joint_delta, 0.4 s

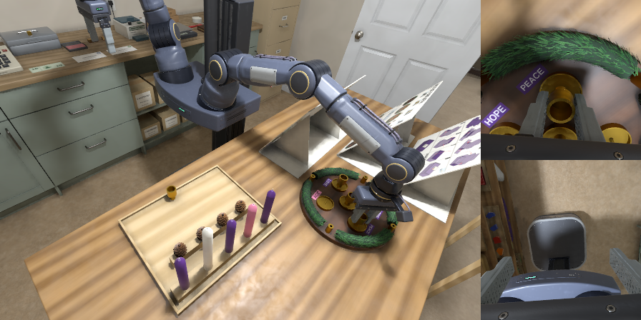R joints -39 16 -3 94 -15 83 40, 373 -57 336, 0 0 -100, 0 -100 0, 110. L joints 87 55 3 30 -4 75 -42, 103 830 57, 1 0 -100, 69 -73 0, 28. Torso joints 584. Base. Camera 667 812 643, -55 -46 -69, -70 71 9

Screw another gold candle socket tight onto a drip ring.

L516500559505444497011495 B500500500
